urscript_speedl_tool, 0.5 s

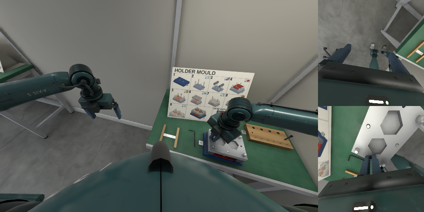R 255 468 222, -1 100 0, 45 1 -89, 8. L -243 394 295, 0 100 0, 100 0 -1, 110. Base. Camera 555, 0 74 67, 100 0 0

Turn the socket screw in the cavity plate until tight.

speedl(in_tool([0.000, 0.000, 0.000, -0.01, 0.00, 0.37]), a=5) # right
rq_move(254) # right
speedl(in_tool([0.000, 0.000, 0.000, 0.00, 0.00, 0.00]), a=5) # left
rq_move(0) # left
set_base([0.000, 0.000, 0.000])
